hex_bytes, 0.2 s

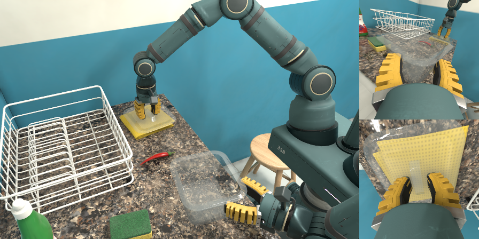R -118 581 815, 0 100 0, -85 0 -53, 33. L 135 538 408, -83 7 56, 56 0 83, 59. Camera 620, 0 60 80, 100 0 0

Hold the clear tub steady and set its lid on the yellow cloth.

8067F972D800800800A2C7AD801806800800800576
